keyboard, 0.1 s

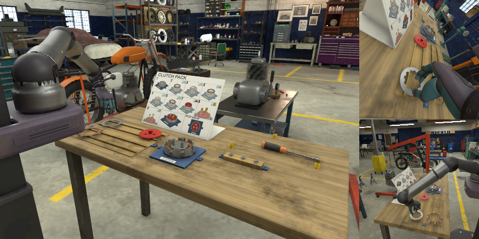R -385 423 1289, -2 100 -2, 68 0 -73, 25, tips 15 27 124, 24 67 125, 6 67 125, -10 41 66, -21 39 60. Base. Camera 489, 0 34 94, 100 0 0

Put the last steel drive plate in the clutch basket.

-
